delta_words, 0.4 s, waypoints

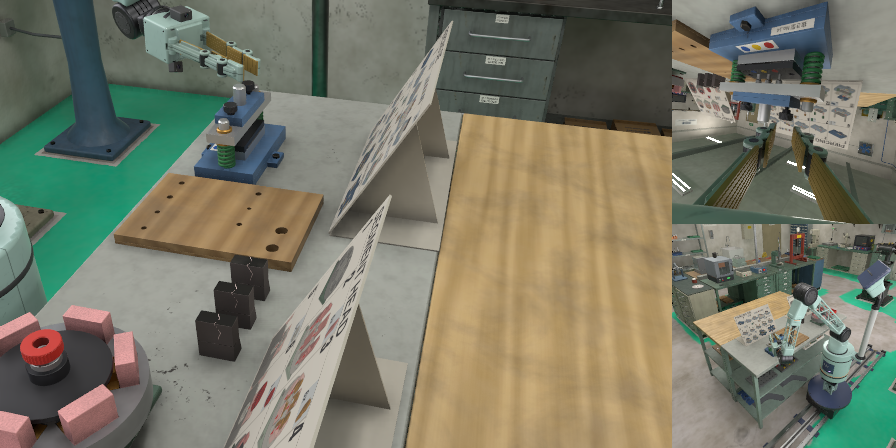R -177 490 1288, 76 10 -64, 65 0 76, 33. Base. Camera 1515, 1 56 83, 100 -2 0

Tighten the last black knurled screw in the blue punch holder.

R right 4 up 4 near 2 tipaway 13 ccw 12 tipleft 19 B500500500
